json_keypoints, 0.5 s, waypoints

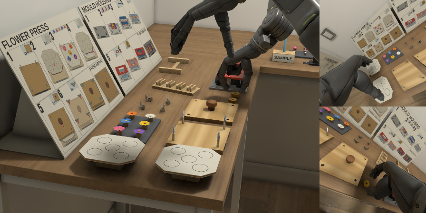R 460 -65 854, 0 0 -100, 99 -11 0, 34, tips 15 22 124, 24 71 125, 6 71 125, -10 40 66, -21 39 59. L 499 308 1058, 0 0 -100, -100 0 0, 96, tips 15 12 123, 21 -106 124, 4 -106 125, -13 -107 122, -28 -104 102. Base. Camera 333 1354 1340, 23 -90 -37, -97 -25 3
{"right": {"points": [460.5, -64.9, 974.4, 433.3, -62.6, 854.4, 487.2, -68.3, 854.3], "thumb": [14.9, 21.8, 124.3], "index": [23.5, 70.8, 125.3], "middle": [6.4, 71.1, 125.1], "ring": [-10.1, 40.4, 65.9], "little": [-21.4, 39.4, 59.4]}, "left": {"points": [499.6, 307.6, 1178.4, 441.4, 307.6, 1058.5, 557.4, 307.6, 1058.3], "thumb": [15.1, 12.0, 123.1], "index": [21.1, -105.7, 124.2], "middle": [4.0, -106.2, 125.3], "ring": [-12.5, -106.9, 121.6], "little": [-28.1, -104.4, 102.2]}, "base": [0.0, 0.0, 0.000]}

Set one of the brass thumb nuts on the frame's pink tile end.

{"right": {"points": [460.1, -64.4, 967.4, 432.6, -61.7, 847.4, 487.3, -67.5, 847.4], "thumb": [14.8, 22.1, 124.2], "index": [23.5, 71.7, 125.6], "middle": [6.5, 71.0, 125.1], "ring": [-10.1, 40.4, 65.8], "little": [-21.5, 39.5, 59.8]}, "left": {"points": [499.6, 307.5, 1178.1, 441.4, 307.5, 1058.2, 557.4, 307.6, 1058.0]}, "base": [-0.1, 0.0, 0.000]}
